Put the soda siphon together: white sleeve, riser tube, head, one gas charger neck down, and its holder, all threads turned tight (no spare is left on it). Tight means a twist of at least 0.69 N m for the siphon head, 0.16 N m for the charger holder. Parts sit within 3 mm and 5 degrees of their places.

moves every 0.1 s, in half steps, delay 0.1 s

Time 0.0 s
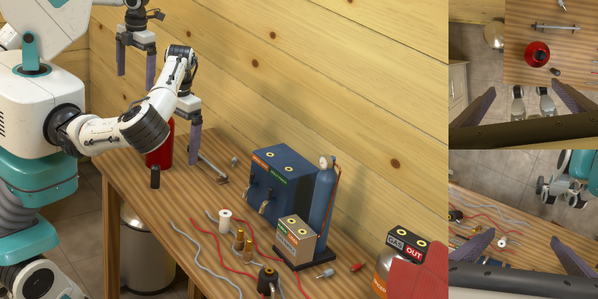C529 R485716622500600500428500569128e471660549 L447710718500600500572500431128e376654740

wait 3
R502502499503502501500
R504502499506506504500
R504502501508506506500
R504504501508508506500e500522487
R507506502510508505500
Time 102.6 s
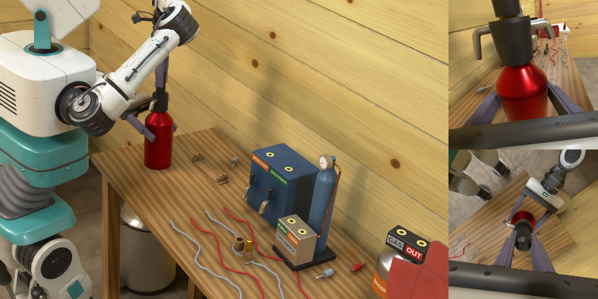C529 R467710720500600500543500590030e480634646 L473753715573534441437500422091e350714763

R500500500500608500500e471476501
R500500500500588500500
R500500500500564500500
R500500500500534500500
R500500500500512500500
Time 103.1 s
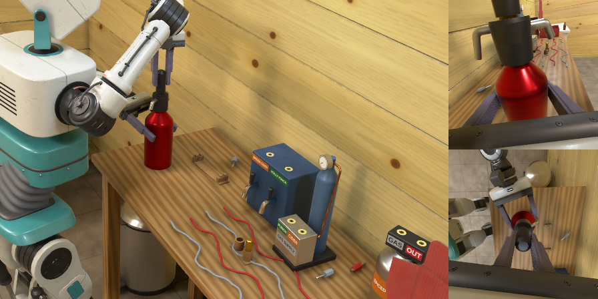C529 R467710719500600500595500532030e475630646 L473753715573534441437500422091e350714763

hold
hold
R500500500500500500512
hold
hold
hold
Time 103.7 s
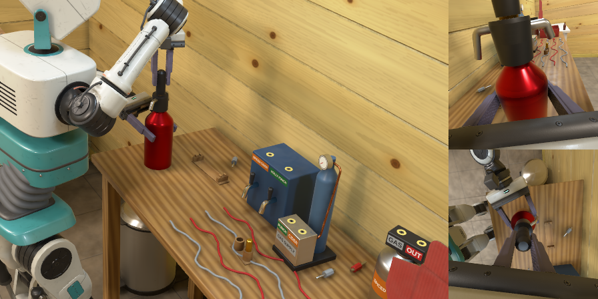C529 R467710719500600500596500530036e475630646 L473753715573534441437500422091e350714763

R502500499500494500500
R502500499500472500500
R500500500500444500500e513508500
R500500500500416500500
R500500500500398500500
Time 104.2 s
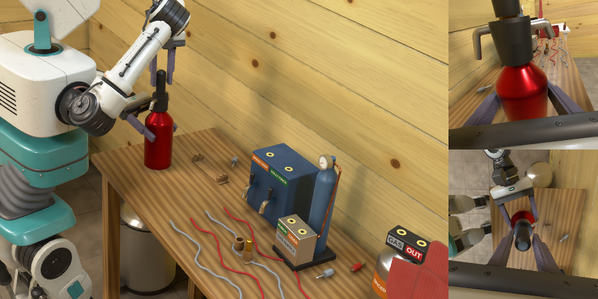C529 R467710720500600500587500549042e476631646 L473753715573534441437500422091e350714763

R500500500500390500500e523524501
R500500500500388500500
R500500500500388500500e520524504
R502502499500388500500
R500500500500388500500e518522505
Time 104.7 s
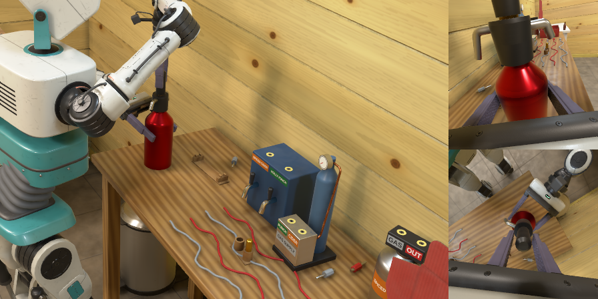C529 R467710719500600500505500600042e483638646 L473753715573534441437500422091e350714763

R499500498499388498500
R500500500499388498500
R500500500498388501500e511522507
R500500500498388501500
R498500501500388500500
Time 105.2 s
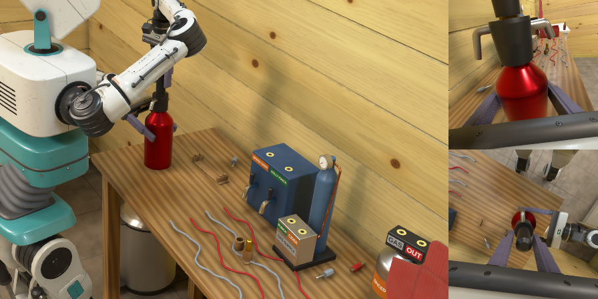C529 R467710720500600500410500544042e488645647 L473753715573534441437500422091e350714763

R500500500500388500500e511520503
R500500500500388500500
R500500500500388500500e509518503
R500502500500388500500
R500500500500388500500e506516504
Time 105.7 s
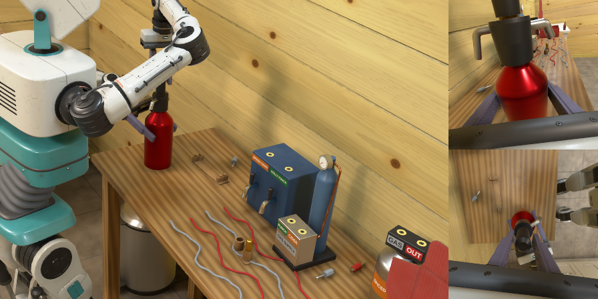C529 R467710720500600500412500453042e491650648 L473753715573534441437500422091e350714763

R500500500500388500500
R500500500500388500500
R500502500500388500500e505516503
R500500500500388500500
R500498500500388500500
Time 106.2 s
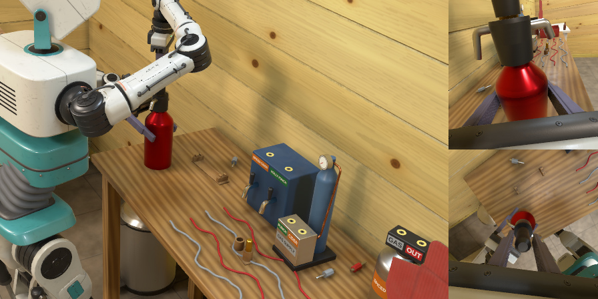C529 R467710720500600500507500400042e493656650 L473753715573534441437500422091e350714763

R500500500500388500500e505514503
R500500500500386500500
R499500498500386500500e503510501
R500502500500392500500
R500500500500412500500
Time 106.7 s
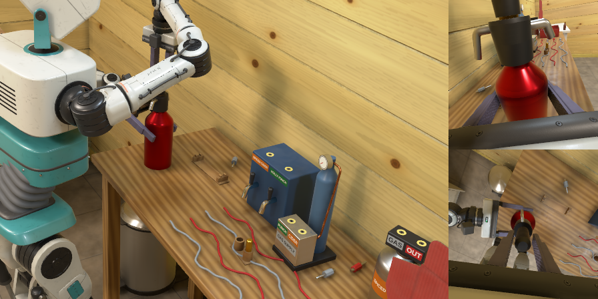C529 R467710719500600500590500457042e493660651 L473753715573534441437500422091e350714763

R500500500500436500483
R500500500500466500500
R500500500500488500500
R500500500
R500500500500506500500
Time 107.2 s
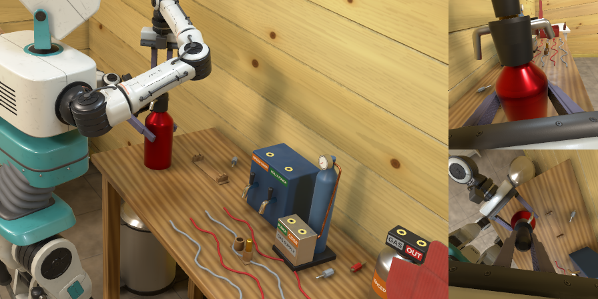C529 R467710719500600500600500496030e494661652 L473753715573534441437500422091e350714763

R500500500500530500500e499490496
R500500500500556500494
R500500500500584500500
R502500499500602500500e500488494
R502500499500610500500
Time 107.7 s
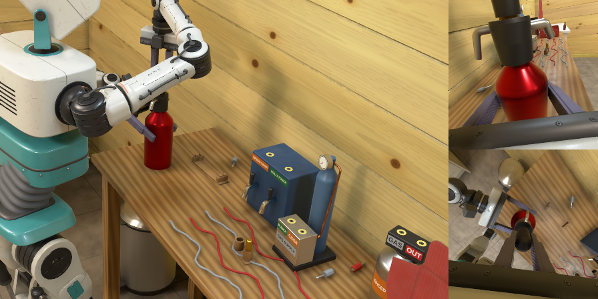C529 R467710719500600500591500458030e493660651 L473753715573534441437500422091e350714763

R500500500500612500500e498484492
R500500500500614500500
R500500500500614500500
R502500499500612500500e494480496
R502500499499612498500
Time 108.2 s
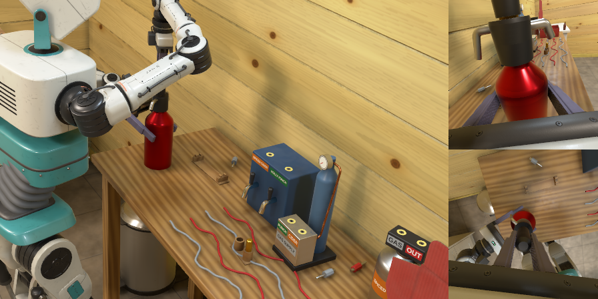C529 R467710720499600500509500400030e493656650 L473753715573534441437500422091e350714763

R500500500499612498500
R500500500499612498500e492480496
R502500499499612498500
R502500499499612498500e490478495
R502500499499612498500
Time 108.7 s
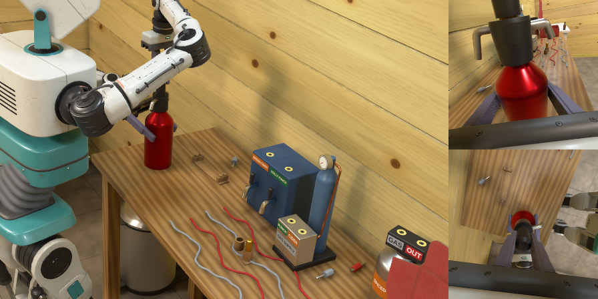C529 R467710720500600500413500451030e491650648 L473753715573534441437500422091e350714763

R501500497499612498500e488476496
R501500497499614498500
R499500498499614498500e486476496
R500500500498612501500
R500500500498612501500e483476499
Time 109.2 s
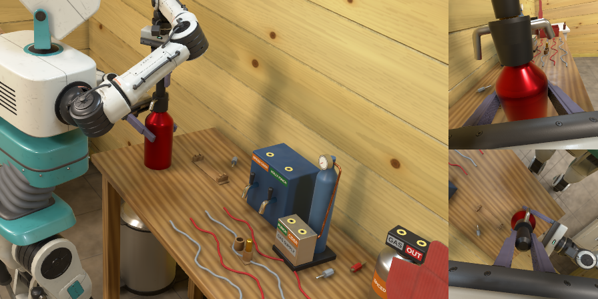C529 R467711720500600501410500543030e488645647 L473752715573534441437500422091e350714763

R499500498500612500500
R499500498500612500500e480472496
R499500498498612501500
R500500500498612501500
R499500498500612500500e479476499
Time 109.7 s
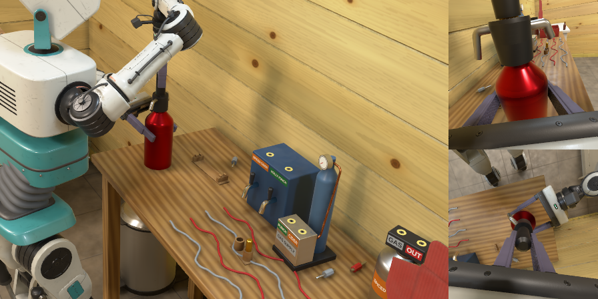C529 R467711720500600500503500600030e483638646 L473753715573534441437500422091e350714763

R499500498500612500500
R500500500500612500500e473474501
R500500500500608500500
R500500500500590500500
R500500500500564500500
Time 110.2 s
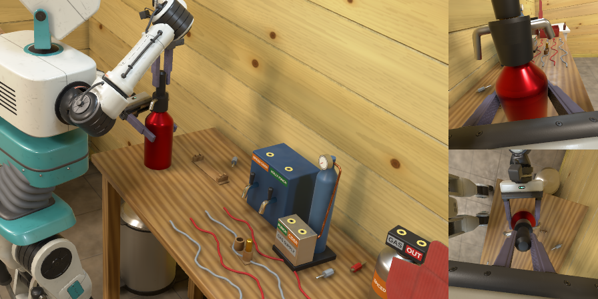C529 R467711720500600500582500557030e478632646 L473753715573534441437500422091e350714763

R500500500500534500500e487490500
hold
R500500500500502500500
hold
R500500500500500500512
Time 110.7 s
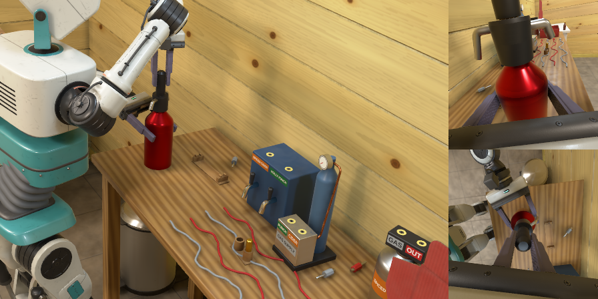C529 R467711720500600500596500530030e475630646 L473753715573534441437500422091e350714763

hold
hold
hold
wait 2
R502500499500496500500
R502500499500474500500
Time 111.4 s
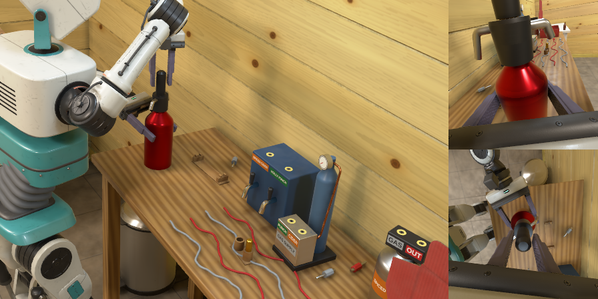C529 R467711720500600500595500530042e475630646 L473753715573534441437500422091e350714763

R500500500500448500500
R500500500500422500500e519516500
R500500500500404500500
R500500500500396500500
R500500500500396500500e520522502
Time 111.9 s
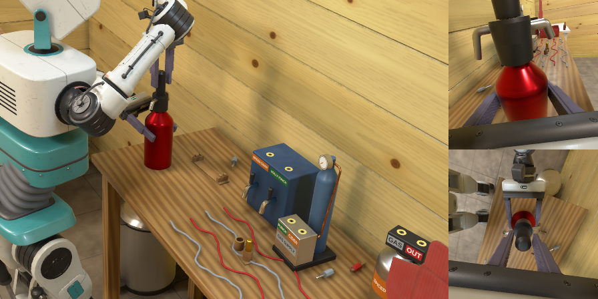C529 R467711720500600500566500575042e479634646 L473753715573534441437500422091e350714763

R500500500500396500500
R499500498500400500500
R500500500500418500500e514516504
R500500500500440500483
R500500500500468500500
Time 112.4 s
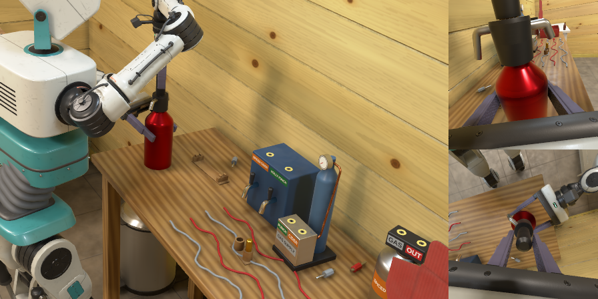C529 R467711719500600500481500598042e485640646 L473753715573534441437500422091e350714763

hold
hold
hold
hold
R499502498497504499500
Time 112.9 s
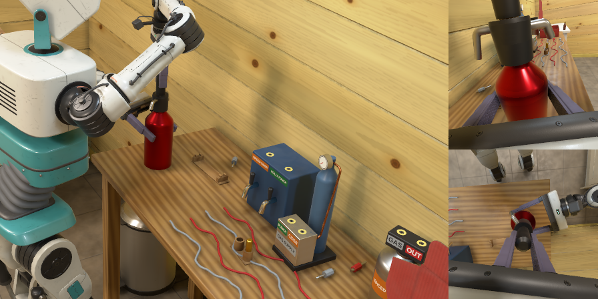C529 R467711720500600500467500594030e486641646 L473752715573534441437500422091e350714763

R499502498498524501494
R499502498500548500500
R499502498500572500500e483480499
R500502500498588501500
R500502500498594501500
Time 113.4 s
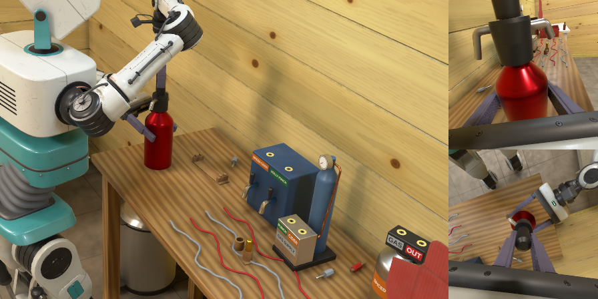C529 R467711719500600500500500600030e484638646 L473752715573534441437500422091e350714763

R499502498500594500500e479478501
R499502498500578500500
R500502500500560500500
R500502500500550500500
R500500500500542500500
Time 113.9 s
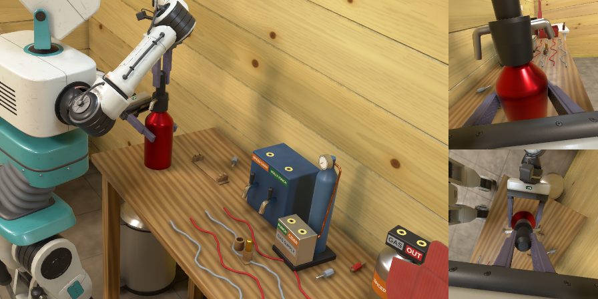C529 R467711720500600500571500570031e479633646 L473753715573534440436500423091e350714763

R500500500500534500500
R500500500500526500500
R500500500500514500500
hold
hold
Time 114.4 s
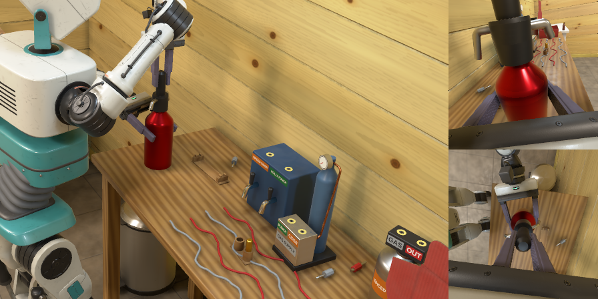C529 R467711720500600500585500553030e478632646 L473753715573534440436500423091e350714763

R500500500500516500500e490492501
R500500500500530500500
R500500500500530500500
R500500500500524500500
R500500500500516500500
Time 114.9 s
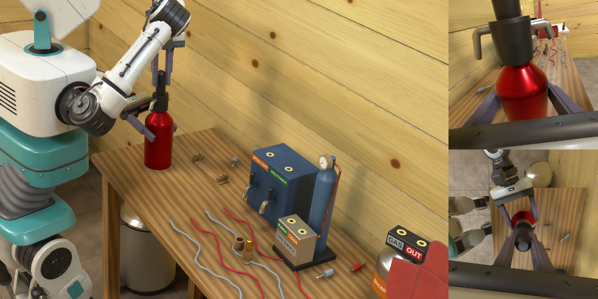C529 R467711719500600500592500540030e476631646 L473753715573534440436500423091e350714763

hold
hold
R500500500500502500512
hold
hold
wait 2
